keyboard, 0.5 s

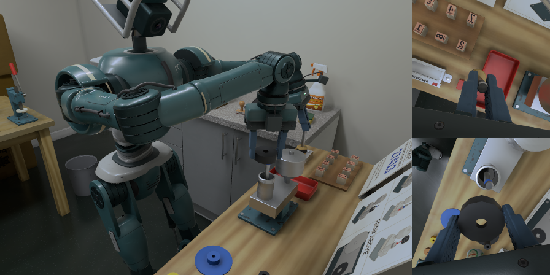R 147 335 612, -1 100 1, 100 1 2, 55. L 328 367 851, 34 92 -19, -49 1 -87, 11. Base. Camera 573, 0 43 90, 100 -1 0

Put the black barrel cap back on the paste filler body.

R> d16 w2 q1 x10 L> x11
